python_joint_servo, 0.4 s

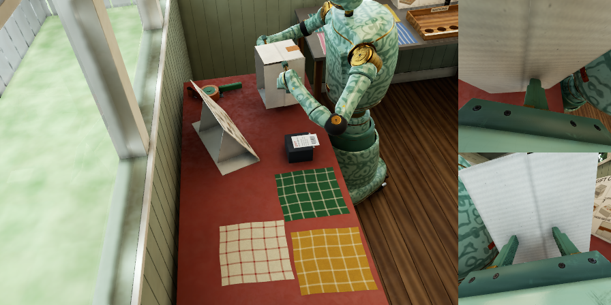R joints 23 51 -24 107 -63 81 71, 394 -154 187, -11 99 0, 99 11 2, 70. L joints 61 48 -54 125 124 -83 -12, 368 68 188, -16 -71 -68, -98 21 1, 0. Torso joints 296. Base. Camera 714 1662 1353, 0 -72 -70, -99 11 -11
right.servo_j([0.397, 0.888, -0.422, 1.859, -1.102, 1.408, 1.244])
right.gripper.move(0.070)
left.servo_j([1.062, 0.840, -0.939, 2.185, 2.160, -1.445, -0.218])
left.gripper.move(0.000)
torso.move(0.296)
base.move(0.000, 0.000, 0.000)

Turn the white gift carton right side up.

right.servo_j([0.378, 0.853, -0.401, 1.873, -1.141, 1.404, 0.992])
left.servo_j([1.048, 0.850, -0.934, 2.186, 2.172, -1.439, -0.239])
